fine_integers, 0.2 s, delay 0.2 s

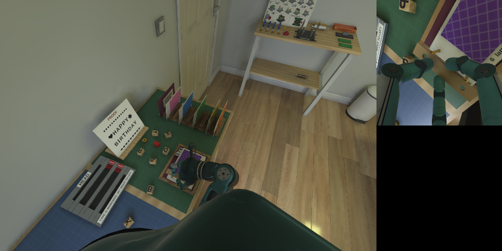R 282 -255 83, 46 12 -88, -85 -20 -48, 22, tips 0 -19 153, 17 10 152, -17 10 153. Base. Head -52 52. Camera 77 -59 768, 39 -49 -78, -78 -62 0
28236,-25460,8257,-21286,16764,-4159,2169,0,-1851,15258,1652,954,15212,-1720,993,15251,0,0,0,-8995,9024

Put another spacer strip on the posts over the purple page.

28223,-25693,7330,-21289,16782,-4172,710,0,-1839,15247,800,481,14785,-715,390,14851,-10,0,1,-8990,9021
